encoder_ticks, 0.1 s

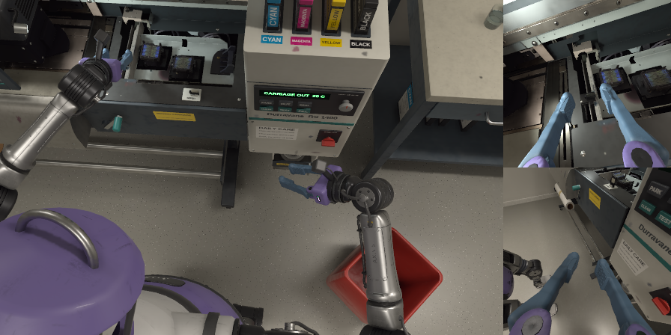R joints -1 41 6 113 -89 75 -38, 437 -266 960, 32 79 -53, 83 -50 -24, 28. L joints 54 25 -48 86 -161 69 43, 707 192 1014, 79 0 -61, 0 -100 0, 44. Torso joints 284. Camera 127 -211 1873, 33 4 -94, 8 -100 -2
2040,2512,2116,3335,1036,2901,1620,28,2661,2334,1505,3026,216,2835,2538,44,284

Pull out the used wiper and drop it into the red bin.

2044,2512,2109,3333,1029,2899,1622,25,2658,2332,1505,3020,216,2825,2536,44,284
